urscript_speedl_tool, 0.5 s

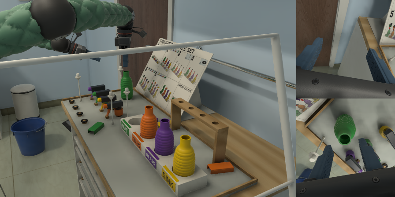R -103 312 1201, 0 100 0, 1 0 -100, 46. L -280 347 1450, 89 41 22, 24 0 -97, 78. Base. Camera 498, 0 38 93, 100 0 0

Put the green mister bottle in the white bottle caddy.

speedl(in_tool([-0.001, -0.004, 0.012, 0.00, 0.00, 0.00]), a=5) # right
rq_move(149) # right
speedl(in_tool([0.001, 0.002, -0.001, 0.00, 0.00, 0.00]), a=5) # left
rq_move(74) # left
set_base([0.000, 0.000, 0.000])
